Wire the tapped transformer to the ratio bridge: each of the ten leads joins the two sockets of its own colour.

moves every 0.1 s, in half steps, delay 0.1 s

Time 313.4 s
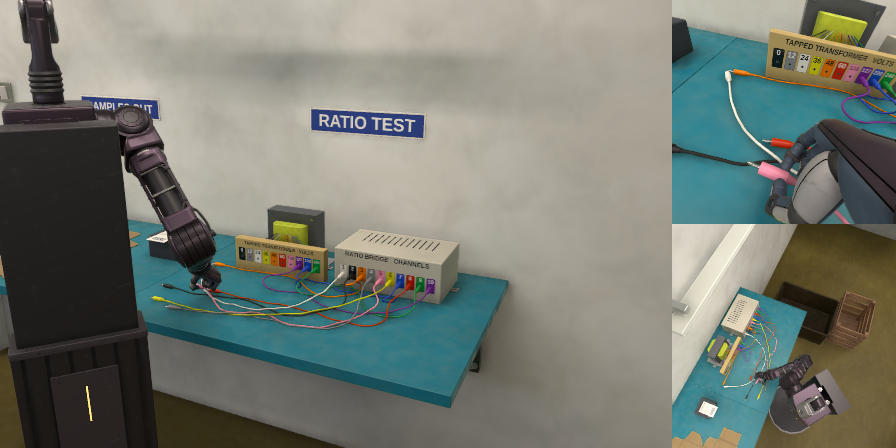C517 R406672647460589524572514568002t515527590i516547592m506537554r492535549l482534544e421608558

R566496523497540505500e497512516
R566496521499540503500
R566496521500540500500
R564494521501540497500
R564494521503540495500e487520525
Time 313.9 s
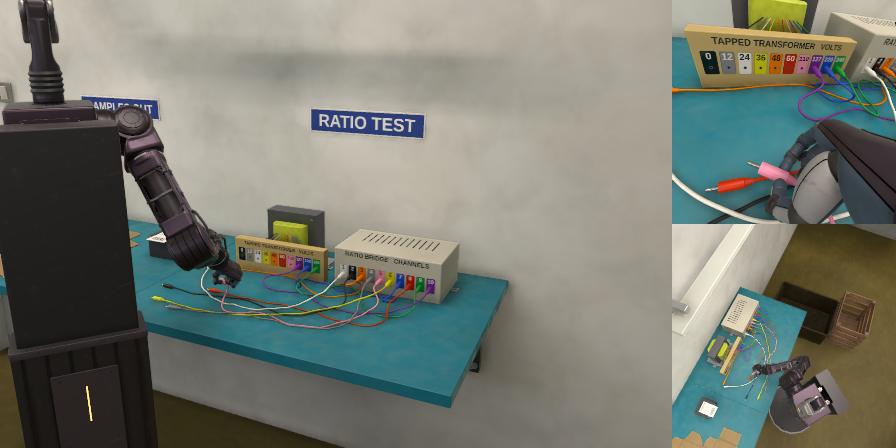C517 R423671652467588535589518541002t515527590i516547592m506537554r492535549l482534544e418612562

R562494522504538492500e499514528
R560496523503538489500r499501499e496518533
R557496526504538486500e481528538
R553498527503538482500
R548498531502536480500t501505498i501496498
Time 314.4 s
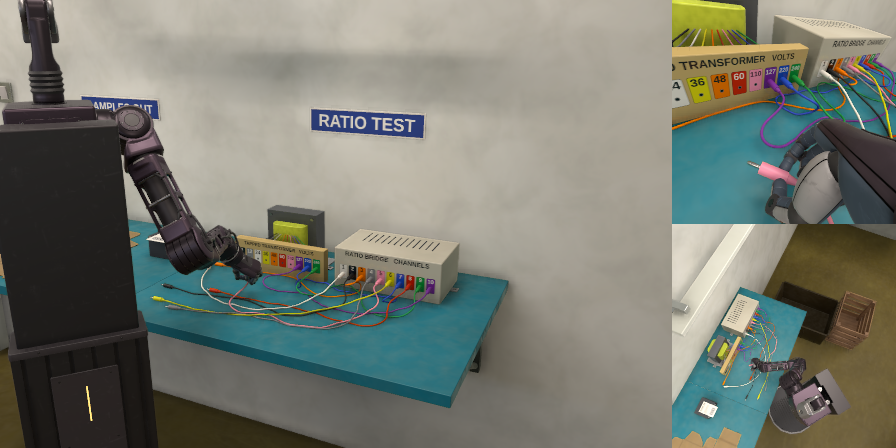C517 R439670658486588545599510511002t515527590i516547592m506537554r491535548l482534544e415617570

R545500534500534481500t501506497i501495497m500500499l500500499
R541502537500534479500t501507497i501494497
R540502538499532477500t501508496i501493496r500501499
R536502541496532476500t501507497i501494497
R536502541496532476500t501508497i500493497l500501500
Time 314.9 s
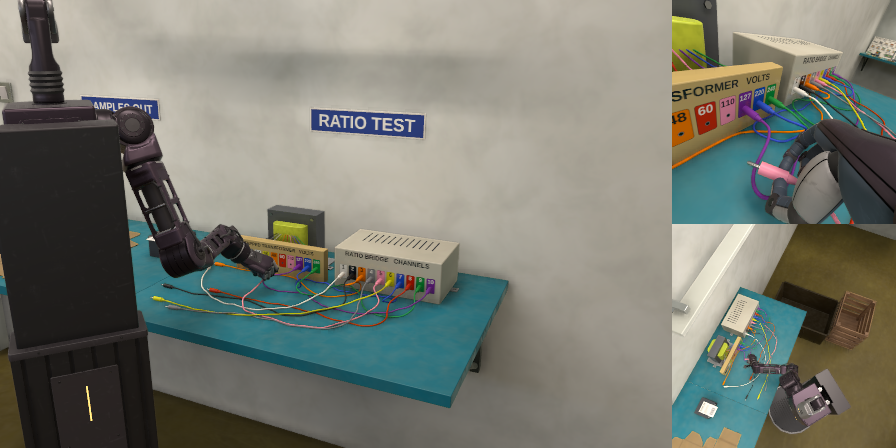C517 R451671667514588545598493483002t515528590i517547591m506537553r491536547l482535543e408625586

R533504544494532477500t501508496i500492496e472514595
R532504540496530480500t501509496i501492495e468508595
R529502537496526487500t501508497i502493496e468502588
R519500525498518494500t501509496i501492495e475498567
R508500512499510498500
